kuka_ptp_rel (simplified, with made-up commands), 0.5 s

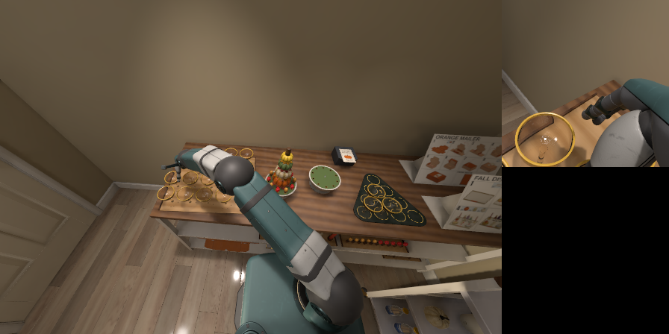R joints -51 61 65 13 34, 516 616 164, -16 33 -93, 91 42 -1, 91, tips 15 -7 124, 21 96 127, 4 101 125. Torso joints 671. Base. Camera 16 181 858, 63 6 -77, 10 -100 0

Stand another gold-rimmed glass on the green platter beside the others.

PTP_REL {A1 -1.74, A2 10.15, A3 -17.33, A4 7.24, A5 0.06}
